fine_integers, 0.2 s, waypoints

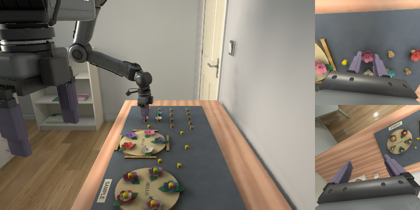R 326 -430 374, 0 0 -100, 0 100 0, 94. L 193 337 43, 0 0 -100, -4 100 0, 35. Base. Camera 580 -662 530, -28 89 -37, 96 29 -1
32562,-42973,37355,7,31415,0,9400,19291,33748,4277,613,-31404,62,3476,0,0,0

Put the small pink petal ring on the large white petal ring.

32544,-42958,37353,6,31416,-1,9400,19380,33706,5077,759,-31402,47,3463,16,-50,-7
